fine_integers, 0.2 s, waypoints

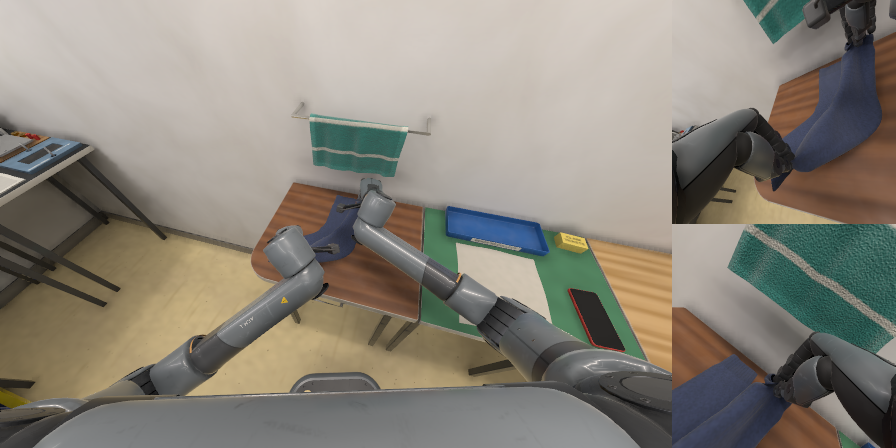R 659 -110 899, 36 0 -93, 92 -15 35, 0, tips 16 37 124, 24 51 125, 6 50 126, -13 47 121. L 455 93 900, 3 2 -100, -96 -27 -3, 0, tips 13 -40 124, 24 -48 124, 6 -51 126, -13 -48 120. Base. Head -2 52. Camera 126 -3 1442, 62 -2 -78, -3 -100 0
65933,-11019,89862,21804,18788,4071,0,1598,3711,12416,2379,5084,12505,560,5027,12611,-1260,4742,12094,45525,9319,89959,-24779,18831,-180,0,1348,-4005,12363,2357,-4818,12418,560,-5147,12551,-1262,-4753,12047,0,0,0,-279,8989

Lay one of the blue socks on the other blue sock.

71042,-7160,86862,21212,18579,4632,87,2345,7910,10052,2190,2600,11226,560,3584,11782,-1289,4767,12092,49635,13205,86959,-24172,19543,-267,0,2325,-8093,9985,2186,-2462,11119,560,-3648,11686,-1220,-4817,12132,-1,0,-11,-330,8997
